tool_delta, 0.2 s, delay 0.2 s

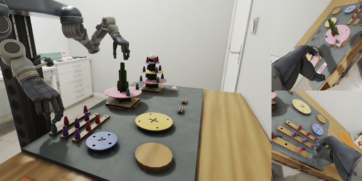R -280 249 500, 0 100 0, 90 0 -44, 24, tips 15 27 125, 24 66 125, 7 66 125, -9 40 66, -21 39 59. L -95 107 1022, 0 100 0, -74 0 68, 81, tips 15 1 124, 23 -95 125, 6 -95 125, -10 -41 66, -22 -39 59. Base. Camera 326, 0 30 95, 100 0 0

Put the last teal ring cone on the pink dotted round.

R500499519501499500501t500500500m500500500r500500500l499500499 L500501500t500501500i500500501m499500500r500500500l500500500 B500500500
